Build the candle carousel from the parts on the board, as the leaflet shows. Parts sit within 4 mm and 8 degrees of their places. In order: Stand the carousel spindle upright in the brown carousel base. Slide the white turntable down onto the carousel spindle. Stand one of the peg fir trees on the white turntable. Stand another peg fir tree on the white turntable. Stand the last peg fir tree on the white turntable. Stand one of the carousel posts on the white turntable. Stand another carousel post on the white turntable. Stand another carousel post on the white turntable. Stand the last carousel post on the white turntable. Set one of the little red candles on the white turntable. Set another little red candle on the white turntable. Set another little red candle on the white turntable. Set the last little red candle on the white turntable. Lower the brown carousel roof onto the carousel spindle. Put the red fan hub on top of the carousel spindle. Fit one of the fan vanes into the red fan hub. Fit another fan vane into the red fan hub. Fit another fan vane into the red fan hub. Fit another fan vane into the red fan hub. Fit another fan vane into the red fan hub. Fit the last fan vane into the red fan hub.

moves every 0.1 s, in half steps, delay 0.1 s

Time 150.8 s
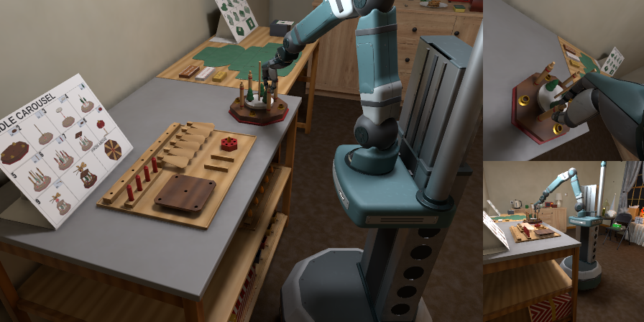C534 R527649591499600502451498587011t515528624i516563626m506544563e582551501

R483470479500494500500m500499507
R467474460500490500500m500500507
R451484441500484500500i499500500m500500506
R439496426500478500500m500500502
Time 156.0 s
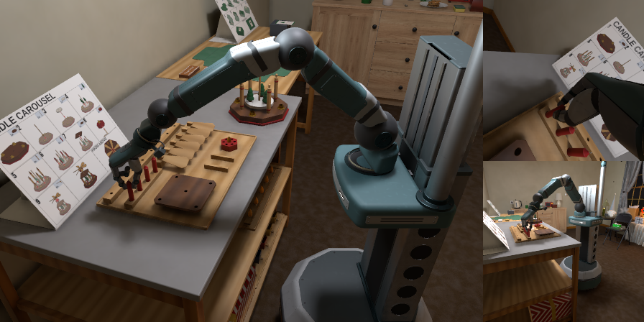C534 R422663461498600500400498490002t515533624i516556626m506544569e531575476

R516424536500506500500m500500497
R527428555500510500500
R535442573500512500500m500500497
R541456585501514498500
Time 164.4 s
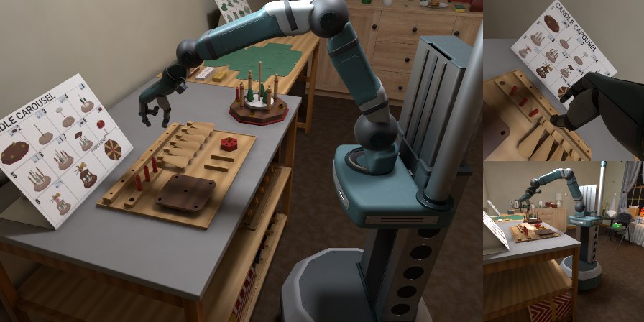C534 R438636499499600500401499513019t515523624i516570626m507544574e550560487

R459542413500484500500
R464558426500486500500
R472570442499490502500
R484564464
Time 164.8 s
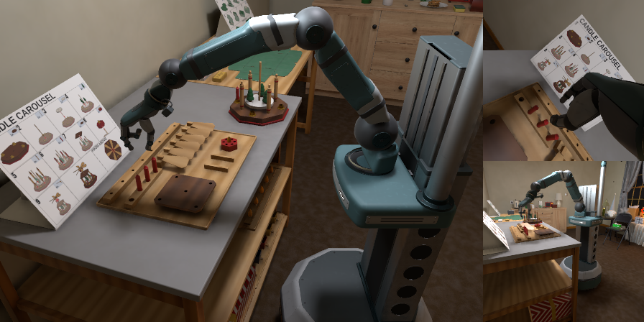C534 R428644480499600500400499501019t515523624i516570626m507544574e541566482

R494550481499498502500
R500528493
R501510498
hold
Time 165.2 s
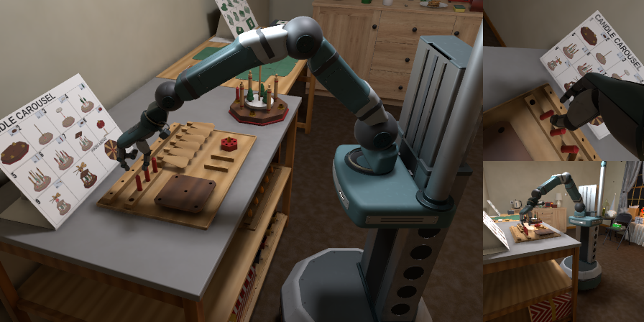C534 R425657473498600500400498497019t515523624i516570626m507544574e536570480

hold
R499520502t500505500i500494500
R499540502
R499546502t500505500i500494500
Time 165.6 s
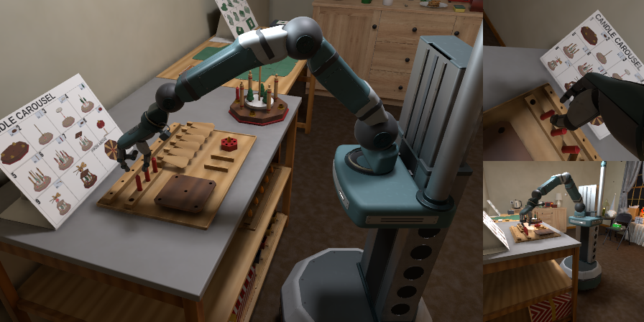C534 R425659473498600500400498497018t516524624i516569626m507544574e535570480

R500540500t499504500i500494500
R500524500t499504500i500494500
R500508500t500504500i501493500
Rt500504500i501493500
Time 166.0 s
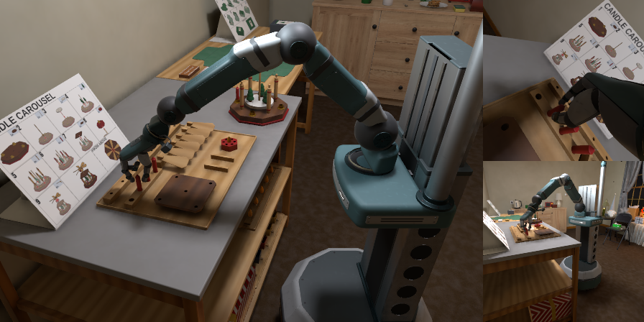C534 R425667473498600500400498497008t515530624i516561626m507544574e532573480

Rt500504500i501493500
Rt500503499i500496498
Rt501508497i501492496m500500498
Rt501513496i502488495m500500497
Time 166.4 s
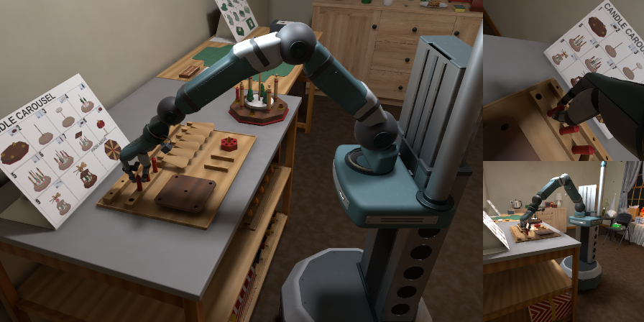C534 R425667473498600500400498497004t515532625i516557627m507544574e533573480

Rt501514496i502487495m500500497
R500496500m500500497
R500480500m500500497
R502460501m500500497
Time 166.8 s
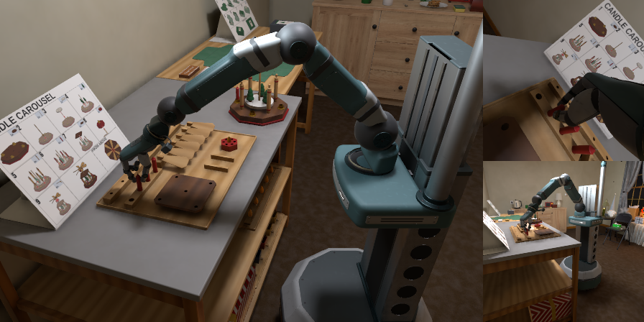C534 R425667473498600500400498497002t515533624i516556626m507544571e533573480

R504440505m500500497
R508428513500502500500
R518424530500504500500t502513496m500500497
R528426547501508498500
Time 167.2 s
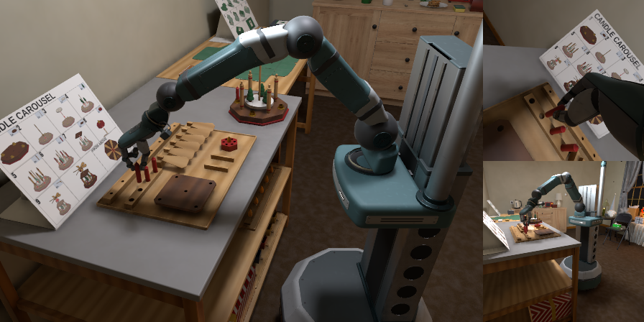C534 R426655474498600500400498498002t515533624i516556626m507544567e537569481

R538434561501510498500m500500497
R544444570500512500500
R550456579500516500500
R552464583498516499500m500501499
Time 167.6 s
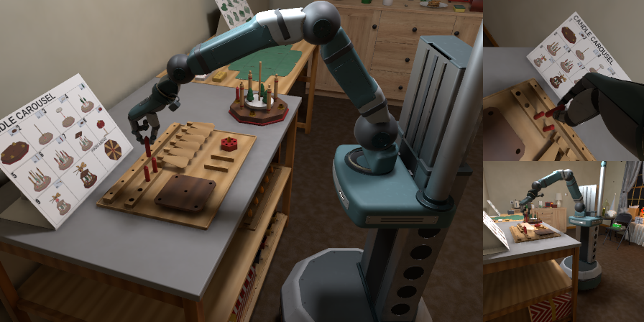C534 R434641486498600500400498505002t515533624i516556626m507544564e548561484

R554470587501516498500
R556472590501518498500
R557476593501520498500
R559482594501520498500
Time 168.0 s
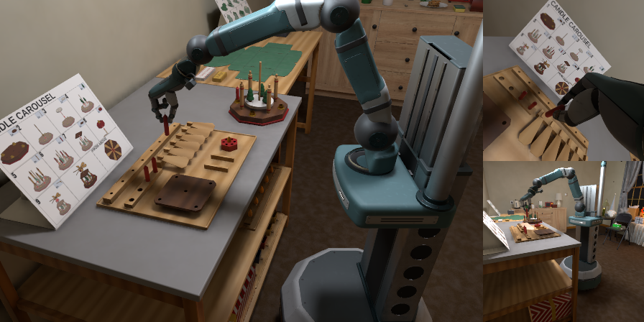C534 R445633504498600500402498518003t515533624i516556626m507545563e559556488

R559484594501520498500
R560484596500522500500
R559484597500522500500
R559482597501522498500
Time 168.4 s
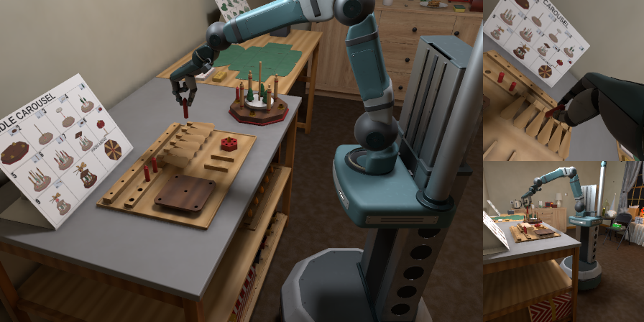C534 R458630524498600500406498533003t515533624i516556626m507545563e568553490

R559484597501522498500
R562484597501522498500
R562484597501522498500
R562484597500522500500
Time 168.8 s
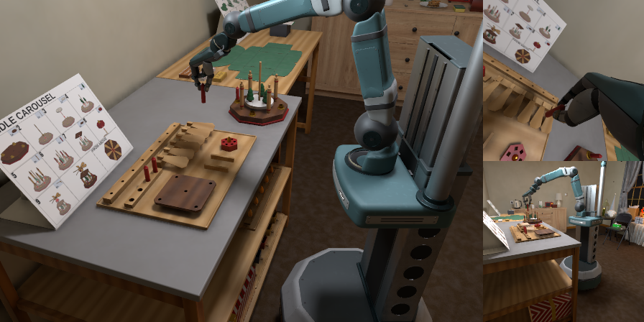C534 R469627542498600500411498546003t515533624i516556626m507545563e573551492

R561484598500524500500
R563484598500524500500
R563484598501522498500
R562484597503522500500
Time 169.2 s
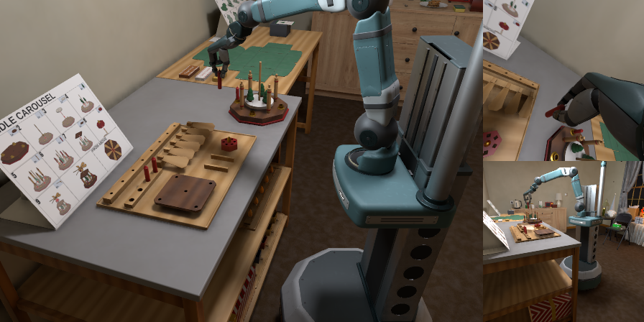C534 R483623564498600500422499563003t515533624i516556626m507545563e576551495

R562484597503522500500
R562484597501522498500
R562484597500522500500
R563488595500520500500
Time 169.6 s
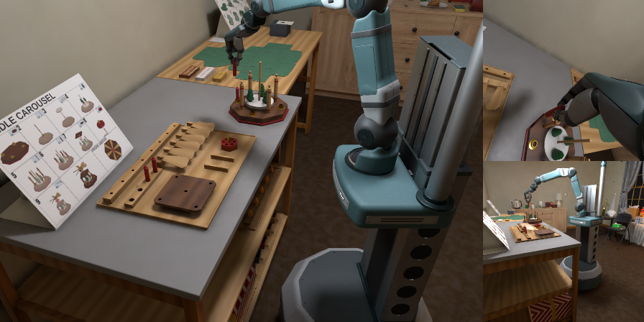C534 R496619584499600501434499575003t515533624i516556626m507545563e577552500

R565494596503520500500
R565504596503520500500
R561516594500518500500
R559530590500518500500
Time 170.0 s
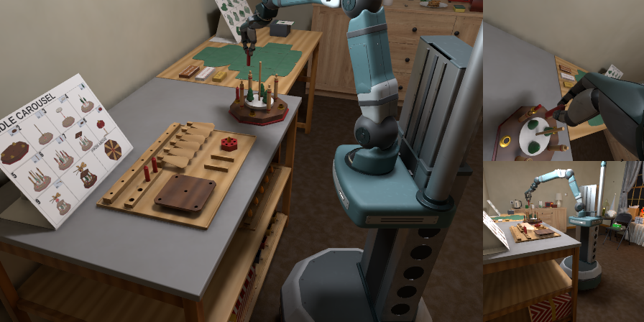C534 R509618605499600501446498584003t515533624i516556626m507545563e576554508

R557548583502516501500
R551562574503514500500
R541580560501510498500
R531594546501508498500
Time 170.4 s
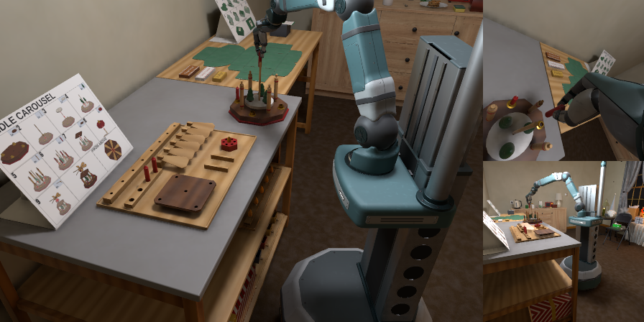C534 R520627622499600501457499590003t515533624i516556626m507545563e574559519

R523600530
R515596517502504501500
R508578510
R504556505
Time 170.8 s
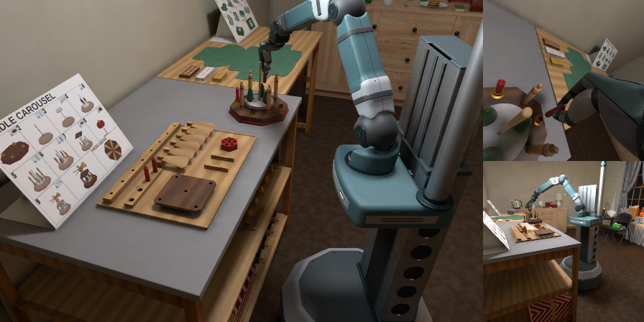C534 R525648630499600501461499592003t515533624i516556626m507545563e573565528

R502528501
hold
hold
hold
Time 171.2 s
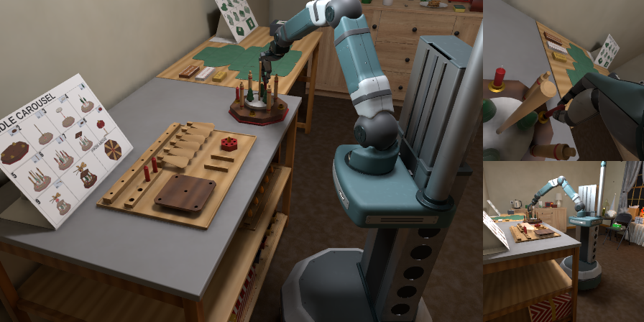C534 R525656630499600502461498592003t515533624i516556626m507545563e572567531

hold
R502502501498498499500
R502506501497498498500
R500510500
R500512500
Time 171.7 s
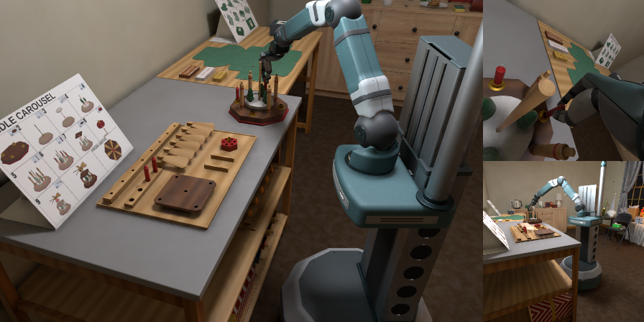C534 R526657631500600500461500592003t515533624i516556626m507545563e572567531

R500512500
R500512500
R500512500
R500512500
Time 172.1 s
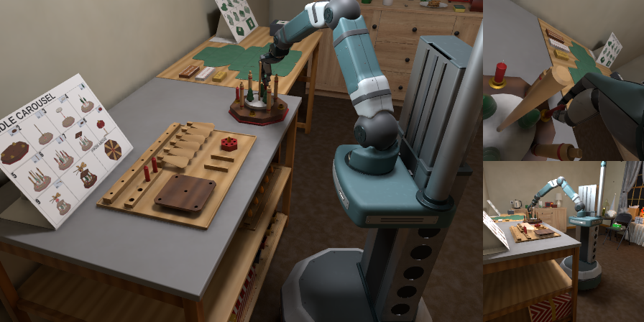C534 R525659631500600500461500592003t515533624i516556626m507545563e571568532

R500512500
R500508500
R500504500
hold
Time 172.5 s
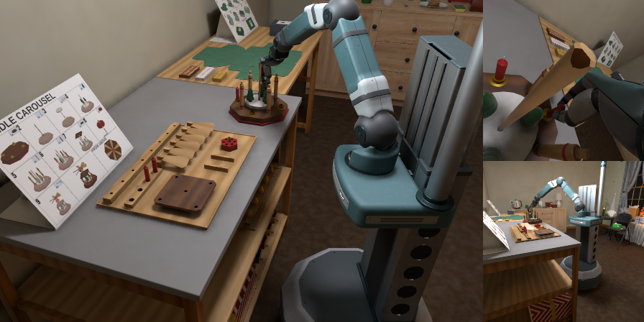C534 R525662631500600500461500592003t515533624i516556626m507545563e571569533

hold
hold
hold
Rt503512497i502489496
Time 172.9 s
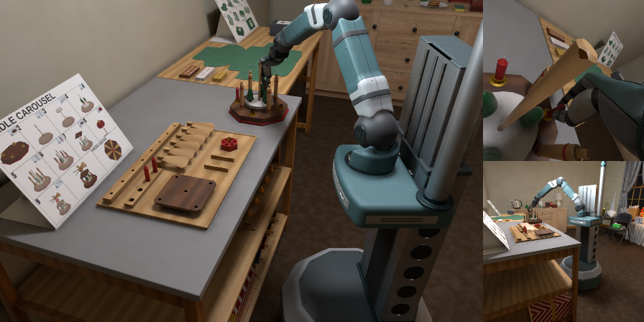C534 R525662631500600500461500592003t515533624i516556626m507545563e571569533

R500498500t501505499i501495499
R500496500t500499500i500501500
R500494500t500497500i500502500
R500484500t499496500i499504500
